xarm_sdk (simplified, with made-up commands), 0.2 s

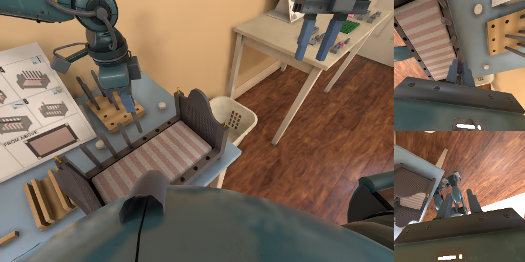R 409 -327 300, -24 6 -97, -25 -97 0, 35. L 452 75 193, 0 1 -100, 100 3 0, 11. Base. Head -12 52. Camera 103 -16 503, 60 -13 -79, -21 -98 0
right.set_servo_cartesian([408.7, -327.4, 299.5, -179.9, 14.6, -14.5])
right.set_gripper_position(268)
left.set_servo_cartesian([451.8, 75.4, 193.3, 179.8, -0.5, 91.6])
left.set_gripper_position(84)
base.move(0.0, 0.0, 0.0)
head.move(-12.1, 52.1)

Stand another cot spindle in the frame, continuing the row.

right.set_servo_cartesian([408.7, -327.2, 299.6, -179.9, 14.4, -14.5])
left.set_servo_cartesian([445.2, 69.3, 174.4, 180.0, -0.3, 91.7])
left.set_gripper_position(0)
base.move(-0.1, 0.0, 0.0)
